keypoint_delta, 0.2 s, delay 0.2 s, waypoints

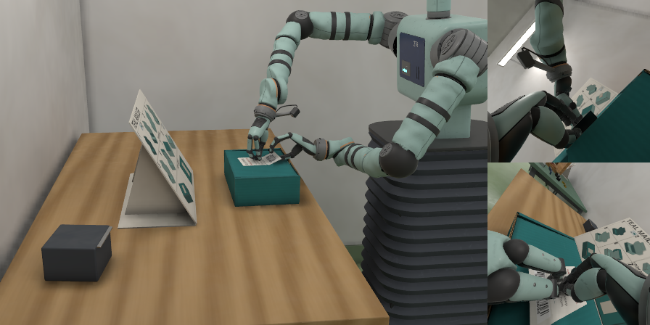R 42 511 1669, 0 100 0, -58 0 -82, 0, tips 11 41 102, 17 36 103, 3 39 103. L 91 501 1679, -86 50 -7, 50 87 5, 15, tips 13 -25 104, 18 -54 106, 4 -53 105. Base. Camera 600, 0 30 95, 100 0 0

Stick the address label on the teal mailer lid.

R499504502500499498500499498t507525484i498484490m501492496 L500493501507509499496492498t499510502i500500500m500501499 B500499501
